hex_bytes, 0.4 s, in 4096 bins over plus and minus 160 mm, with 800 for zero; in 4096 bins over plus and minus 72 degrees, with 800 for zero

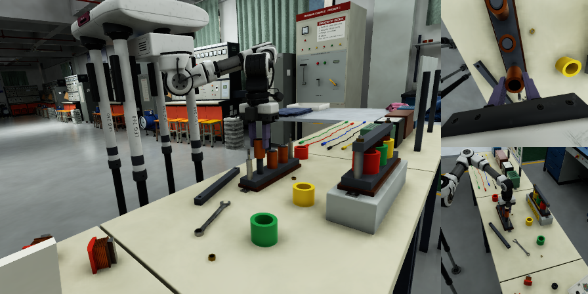R 105 185 742, 0 100 0, 72 0 -69, 34. Base. Camera 312, -2 25 97, 100 7 0

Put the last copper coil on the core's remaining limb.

7FF8039EF800800800FFF800800800
